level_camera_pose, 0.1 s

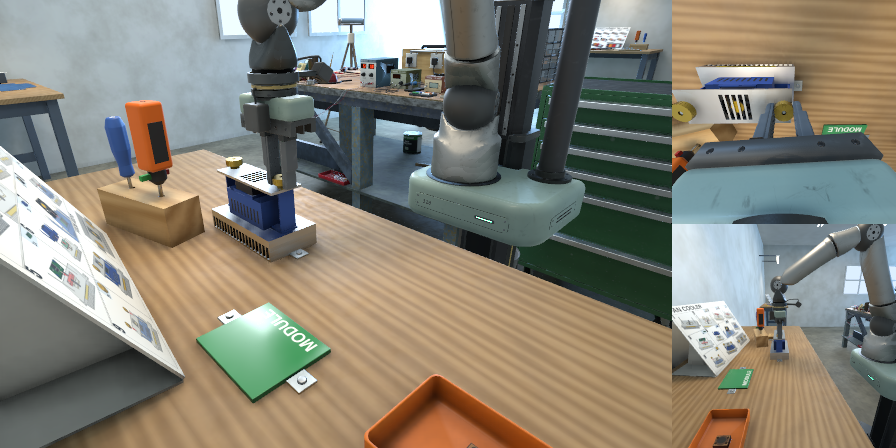R -87 201 597, 0 100 0, 73 0 -68, 25. Base. Camera 321, -1 42 91, 100 2 0
R478550399500600500573500432025 B500500500

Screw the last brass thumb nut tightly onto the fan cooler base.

R478550399500600500569500428000
